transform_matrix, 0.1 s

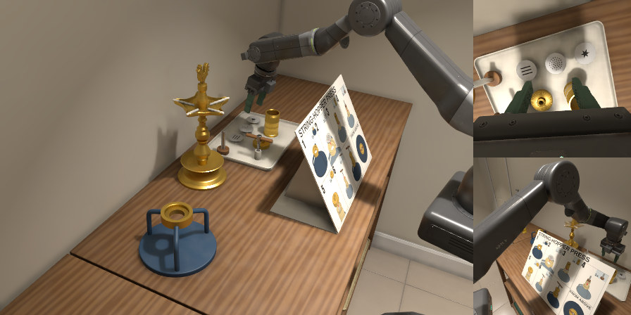R 813 -27 941, 23 2 -97, 7 -100 0, 63. Base. Camera 6 1057 1596, 53 -66 -54, -76 -65 4
matrix: 0.969 0.072 0.235 0.813 0.070 -0.997 0.018 -0.027 0.236 -0.001 -0.972 0.941; gripper: 0.063
base: 0.000 0.000 0.000

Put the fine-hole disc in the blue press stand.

matrix: 0.967 0.081 0.242 0.835 0.078 -0.997 0.023 -0.033 0.243 -0.003 -0.970 0.902
